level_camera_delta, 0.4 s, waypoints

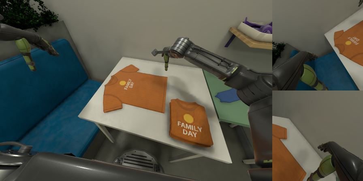R 191 327 540, 12 95 29, -2 -29 96, 96, tips 15 -12 123, 21 106 124, 4 106 125, -13 107 122, -28 104 102. L -384 204 350, 0 100 0, -15 0 -99, 96, tips 15 12 123, 21 -106 124, 4 -106 125, -13 -107 122, -28 -104 102. Base. Head 9 49. Camera 489, 0 75 66, 100 0 0

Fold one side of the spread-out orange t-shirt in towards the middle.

R515534456469531520500t500500500r500500500 L498502502500499499500 B500500500 E500500
